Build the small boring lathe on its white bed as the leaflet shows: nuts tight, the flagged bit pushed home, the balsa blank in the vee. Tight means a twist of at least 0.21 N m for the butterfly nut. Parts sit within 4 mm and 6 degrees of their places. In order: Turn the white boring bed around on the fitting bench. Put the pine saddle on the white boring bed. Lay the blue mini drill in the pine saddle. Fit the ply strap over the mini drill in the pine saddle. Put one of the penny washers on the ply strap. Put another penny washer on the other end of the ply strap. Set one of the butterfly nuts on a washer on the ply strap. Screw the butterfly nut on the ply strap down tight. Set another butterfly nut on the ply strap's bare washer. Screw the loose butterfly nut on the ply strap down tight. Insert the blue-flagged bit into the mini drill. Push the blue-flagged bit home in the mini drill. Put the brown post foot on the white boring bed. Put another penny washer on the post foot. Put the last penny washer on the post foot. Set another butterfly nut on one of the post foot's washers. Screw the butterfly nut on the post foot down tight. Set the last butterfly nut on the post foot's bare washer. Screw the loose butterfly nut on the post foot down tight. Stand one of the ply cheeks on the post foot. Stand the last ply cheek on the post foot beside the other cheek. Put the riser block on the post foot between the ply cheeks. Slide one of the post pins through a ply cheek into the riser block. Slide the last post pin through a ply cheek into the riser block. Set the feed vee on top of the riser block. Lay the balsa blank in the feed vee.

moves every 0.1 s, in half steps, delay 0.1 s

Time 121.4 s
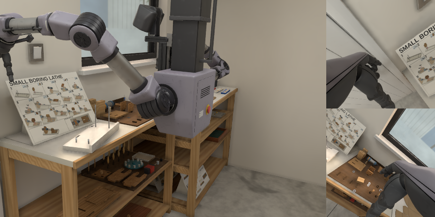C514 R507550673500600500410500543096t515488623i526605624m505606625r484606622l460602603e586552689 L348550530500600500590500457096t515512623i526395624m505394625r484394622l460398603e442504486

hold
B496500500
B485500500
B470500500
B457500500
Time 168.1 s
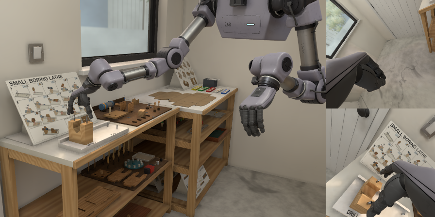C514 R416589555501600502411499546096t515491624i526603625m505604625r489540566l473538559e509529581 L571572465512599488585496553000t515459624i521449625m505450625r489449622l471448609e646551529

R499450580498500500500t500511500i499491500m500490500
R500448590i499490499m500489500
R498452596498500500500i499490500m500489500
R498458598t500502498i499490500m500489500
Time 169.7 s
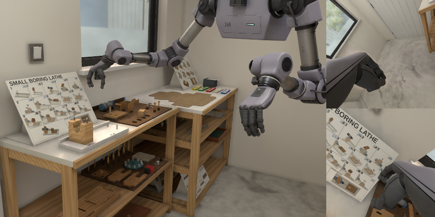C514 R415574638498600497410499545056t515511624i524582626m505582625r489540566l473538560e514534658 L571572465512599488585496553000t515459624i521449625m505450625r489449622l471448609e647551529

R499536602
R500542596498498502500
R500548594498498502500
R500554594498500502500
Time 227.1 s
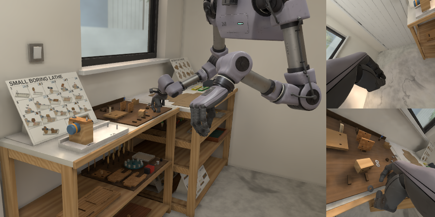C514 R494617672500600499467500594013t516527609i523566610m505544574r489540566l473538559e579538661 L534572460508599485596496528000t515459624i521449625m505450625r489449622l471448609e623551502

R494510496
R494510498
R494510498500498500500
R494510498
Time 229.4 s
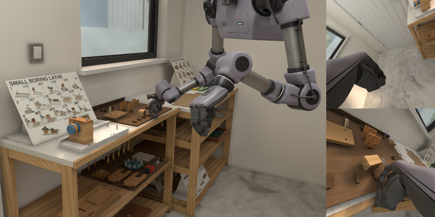C514 R491624671499600500466500594007t516531609i522562609m505544574r489540566l473538559e575543655 L533573460508599485596496528000t515459624i521449625m505450625r489449622l471448609e623551502

Rt500497499i500495500
R502502500
Rt500500499i500501500
Rt500505499i500499499m500500499r500500499l500500499
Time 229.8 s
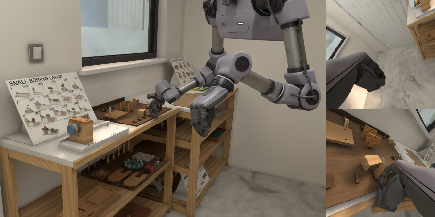C514 R491624671500600499466500594007t515529608i522557609m505544574r489540566l473538559e575543655 L534573460508599485596496528000t515459624i521449625m505450625r489449622l471448609e623551502

Rt501506499i500498499m500500497r500500497l500500497
R500502500
Rm500500497r500500497
Rm500500497r500500497l500500498
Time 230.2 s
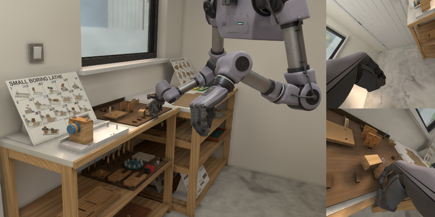C514 R491625671500600499466500594006t515531608i522558609m505544571r489540563l473538557e575543655 L534572460508599485596496528000t515459624i521449625m505450625r489449622l471448609e623551502

Rm500500497l500500498
Rm500500497r500500497l500500498
Rm500500497l500501498
hold
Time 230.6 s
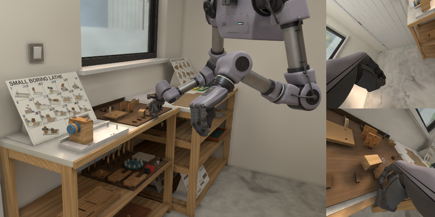C514 R491624671500600499466500594006t515531608i522558609m505544568r489540560l473538555e575543655 L534572460508599485596496528000t515459624i521449625m505450625r489449622l471448609e623551502

Rm500500497r500501499l500501498
R500498500
R500494500
R500486500i500496498m500501500r500501499l500501500
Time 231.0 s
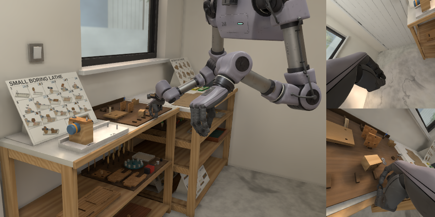C514 R491624671500600499466501594005t516531608i522559609m505544564r488541558l473539552e575543655 L534572460508599485596496528000t515459624i521449625m505450625r489449622l471448609e623551502

R500478498500498500500
R489472479500488500500
R473472454500474500500
R459470428500460500500
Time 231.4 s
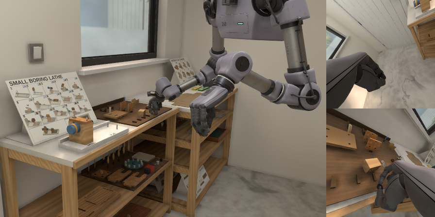C514 R490619668500600499461500592006t516531608i522559609m505545564r488542557l472540552e576542657 L534573460508599486596496528000t515459624i521449625m505450625r489449622l471448609e623551502

R455466417500454500500
R452464413500452500500
R450464409500450500500
R448466407500448500500
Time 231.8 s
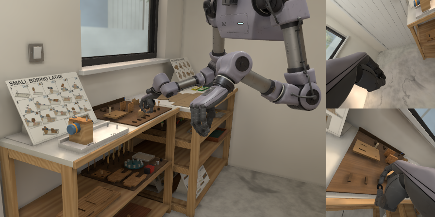C514 R480612650500600500433500574006t516531608i522559609m505545565r488542557l472540552e576546650 L534572460508599485596496528000t515459624i521449625m505450625r489449622l471448609e623551502

R450468411498450500500
R450470411498450500500
R450470411498450500500
R450472409500450500500
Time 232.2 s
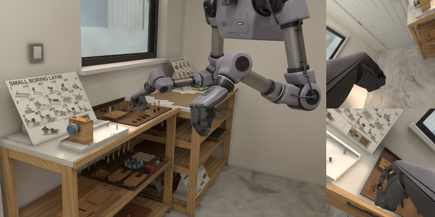C514 R470606631501600500411501545006t516531608i522559609m505545565r488542557l472540552e572550639 L534572460508599485596496528000t515459624i521449625m505450625r489449622l471448609e623551502

R450474409500450500500
R450474407498450500500
R450474409498450500500
R450476411498450500500
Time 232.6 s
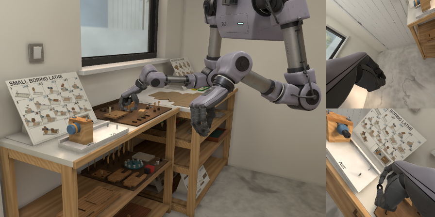C514 R459600612501600500400501510006t516531608i522559609m505545565r488542557l472540552e564554627 L534572460508599485596496528000t515459624i521449625m505450625r489449622l471448609e623551502

R450476409500450500500
R450474407500450500500
R448476407498450500500
R448478409498450500500
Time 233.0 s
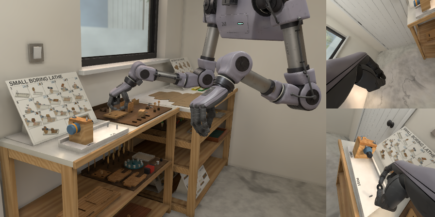C514 R448595592501600500403501474006t516531608i522559609m505545565r488542557l472540552e552554615 L534572460508599485596496528000t515459624i521449625m505450625r489449622l471448609e623551502

R448478407498448500500
R450480407500450500500
R450484407500450500500
R448486405500450500500
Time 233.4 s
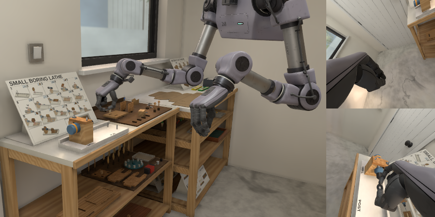C514 R438591573501600501419501441006t516531608i522559609m505545565r488542557l472540552e536551604 L534573460508599485596496528000t515459624i521449625m505450625r489449622l471448609e623551502

R448488409498452500500
R454490415498454500500
R459492426500460500500
R473504448500472500500
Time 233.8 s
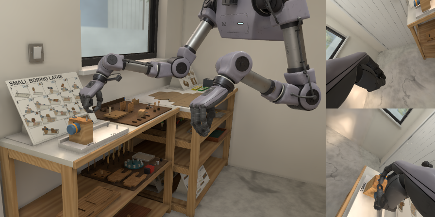C514 R427589554501600501445501417006t516531608i522559609m505545565r488542557l472540552e518541593 L533572460508599485596496528000t515459624i521449625m505450625r489449622l471448609e623551502

R482516469500484500500
R493520488
hold
hold
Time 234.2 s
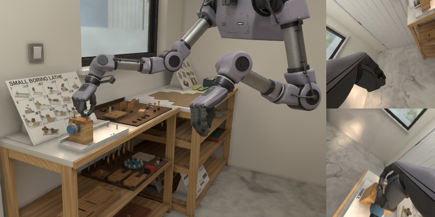C514 R424591548501600501454501411006t516531608i522559609m505545565r488542557l472540552e510533589 L534572460508599485596496528000t515459624i521449625m505450625r489449622l471448609e623551502

hold
R500502500498500502500
R500504500
R498508500498500502500
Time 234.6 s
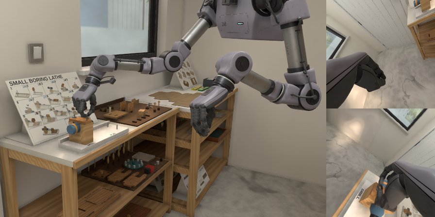C514 R424591548500600500454500411006t516531608i522559609m505545565r488542557l472540552e510534589 L534572460508599485596496528000t515459624i521449625m505450625r489449622l471448609e623551502

R498508500500500502500
R500510500
R502510500
R500510500
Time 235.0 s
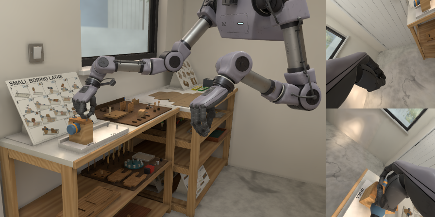C514 R424593548499600500454500411006t516531608i522559609m505545565r488542557l472540552e510534589 L534572460508599485596496528000t515459624i521449625m505450625r489449622l471448609e623551502

R500510500
R500510500
R500510500
R500508500
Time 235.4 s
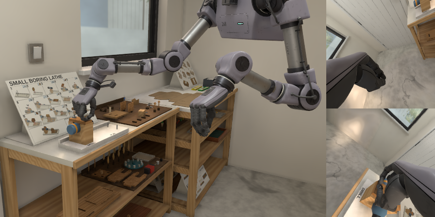C514 R424595548499600500454500411006t516531608i522559609m505545565r488542557l472540552e510533589 L534572460508599485596496528000t515459624i521449625m505450625r489449622l471448609e623551502

R500504500
hold
hold
Rt500503499i500497499
Rt500501500i500499500
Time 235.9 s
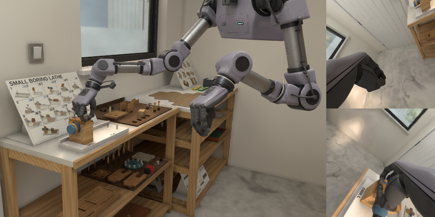C514 R424596548499600500454500411006t516531608i522559609m505545565r488542557l472540552e509533589 L534572460508599485596496528000t515459624i521449625m505450625r489449622l471448609e623551502

Rt500499500i500501500
hold
Rt500498500i500502500
Rt500497500i500502500
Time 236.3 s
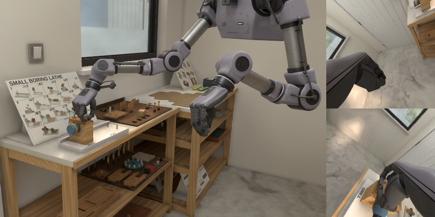C514 R424596548499600500454500411006t516531608i522559609m505545565r488542557l472540552e510533589 L534572460508599485596496528000t515459624i521449625m505450625r489449622l471448609e623551502

Rt500496500i500503500
Rt500496500i500503500
hold
Rt500499500i500502500
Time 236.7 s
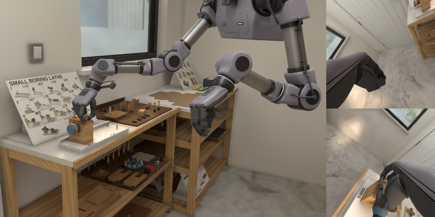C514 R424596548499600500454500411012t515527608i522562609m505545565r488542557l472540552e510533589 L534572460508599485596496528000t515459624i521449625m505450625r489449622l471448609e623551502

R500494500
R500480500t500502501i500502501m500499510r500498509l501498507
R500466500t500502500i500499500m500499509r500498508
R500458500t500501500i500500501m500499508r500499507
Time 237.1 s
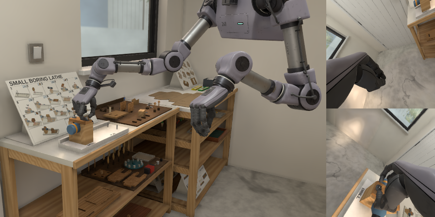C514 R424593548499600500454500411012t515527608i522564609m505544570r489540562l473538556e510534589 L534572460508599485596496528000t515459624i521449625m505450625r489449622l471448609e623551502

R500464500t500501500
R498480500i500501500
R500494500
hold
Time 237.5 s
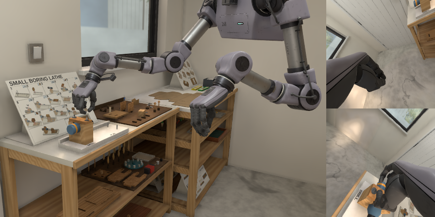C514 R424588548499600500454500411010t516528608i522564610m505543574r489540566l473538559e511534589 L534572460508599485596496528000t515459624i521449625m505450625r489449622l471448609e623551502

hold
Ri500500501
Rt499495506i500507508
Rt499485514i501521516
Rt499469515i502530514
Rt501465508i503530506
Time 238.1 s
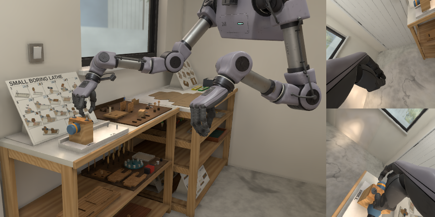C514 R424587548499600500454500411028t514519619i523579623m505543574r489540566l473538559e511534589 L534572460508599485596496528000t515459624i521449625m505450625r489449622l471448609e623551502

Rt501478502i501517500
Rt501489498
Rt500496499i500503499
hold
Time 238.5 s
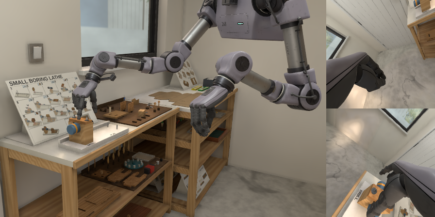C514 R424587548499600500454500411068t515490624i526602625m505543574r489540566l473538559e511534589 L534572460508599485596496528000t515459624i521449625m505450625r489449622l471448609e623551502

hold
hold
R503484512498514500500t500503501i499494501
R510470527494528500500t500506501i499491501
R524482559492538501500t500509501i499489500
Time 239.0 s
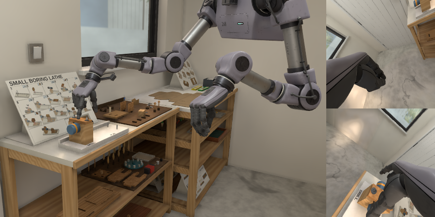C514 R424586549499600500451499413070t515488623i526603625m505543574r489540566l473538559e512535589 L533572460508599485596496528000t515459624i521449625m505450625r489449622l471448609e623551502

R534502586492544499500t500510501i499490500
R541516602492548499500t500510500i499490500
R541518604492550501500t500511500i499490500
R543518605492550501500t500511500i499489500
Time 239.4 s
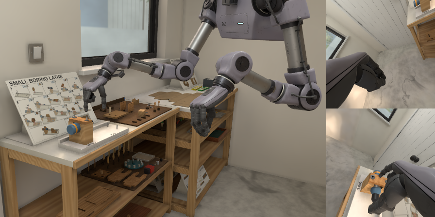C514 R430585564498600494427495432051t515500625i524589626m505543574r489540566l473538559e525546599 L534572460508599486596496528000t515459624i521449625m505450625r489449622l471448609e623551501

R541516606490550499500t500511500i499489500
R541516604490548499500t500511500i499489500
R541516602492548501500t500510500i499489500
R541518604492550501500t500508500i499489500
